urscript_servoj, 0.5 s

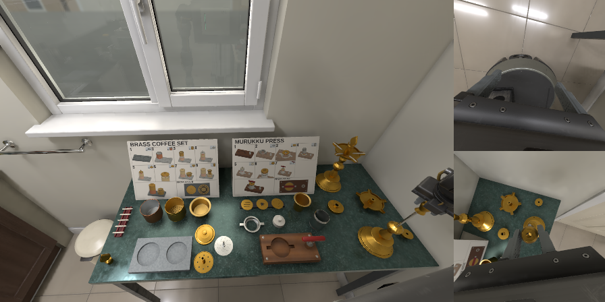R joints 54 103 -72 120 -70 -30 -2, 282 -681 1111, 16 -44 -89, -94 -34 0, 33. L joints -17 10 -27 25 1 1 -73, 15 312 523, 11 -2 -99, 97 -21 11, 110. Torso joints 924. Base. Camera 130 -17 1624, 71 -16 -69, -22 -98 0
servoj([0.9421, 1.7944, -1.2567, 2.0981, -1.2288, -0.5180, -0.0360]) # right
rq_move(179) # right
servoj([-0.2895, 0.1739, -0.4771, 0.4343, 0.0159, 0.0102, -1.2801]) # left
rq_move(0) # left
set_torso([0.924])
set_base([0.000, 0.000, 0.0000])

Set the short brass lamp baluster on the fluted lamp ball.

servoj([0.9138, 1.7711, -1.3178, 2.0057, -1.1024, -0.5320, -0.1290]) # right
rq_move(254) # right
servoj([-0.2899, 0.1740, -0.4771, 0.4355, 0.0160, 0.0091, -1.2801]) # left
set_base([0.000, 0.000, 0.0001])
